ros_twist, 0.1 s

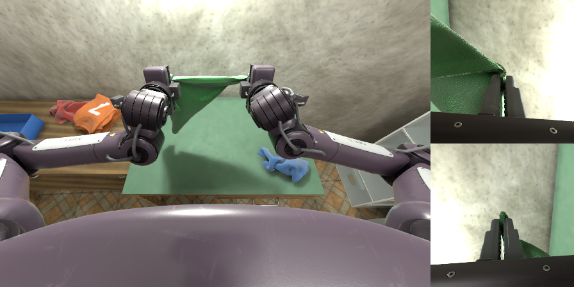R 523 -107 414, 92 1 -38, -38 -1 -92, 4. L 519 134 413, 92 1 -39, 39 0 92, 5. Base. Head 0 60. Camera 122 0 730, 50 0 -87, 0 -100 0

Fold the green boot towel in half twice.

right_twist: {linear: {x: 0.070, y: 0.005, z: -0.062}, angular: {x: 0.00, y: 0.00, z: 0.00}}
right_gripper: {position: 0.000}
left_twist: {linear: {x: 0.072, y: -0.010, z: -0.060}, angular: {x: 0.00, y: 0.03, z: -0.05}}
left_gripper: {position: 0.000}
cmd_vel: {linear: {x: 0.000, y: 0.000}, angular: {z: 0.00}}
head: {pan: 0.00, tilt: 0.00}
